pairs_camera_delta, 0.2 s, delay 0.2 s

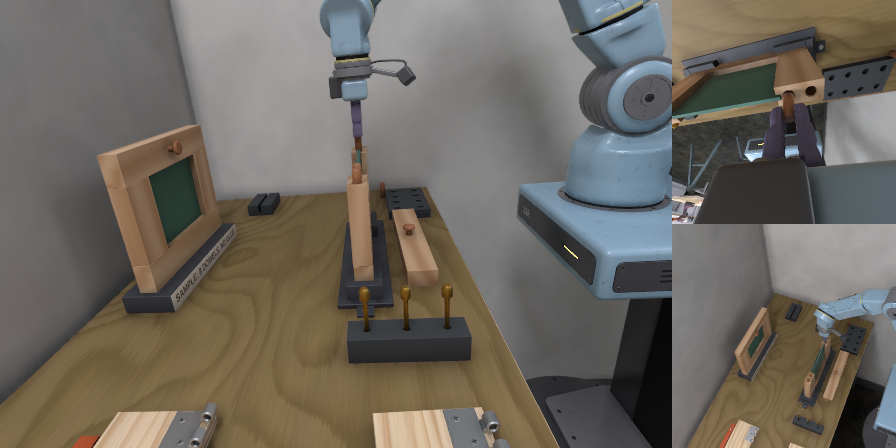R 39 -173 718, 9 92 37, 6 -38 92, 11. Base. Camera 328, -9 -92 -37

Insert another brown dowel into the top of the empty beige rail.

position x=+2 y=+17 z=+7 rotation rx=+0.1 ry=+0.0 rz=+0.1 grip=-11 | base forward=+0 left=+0 turn_left=+0.0
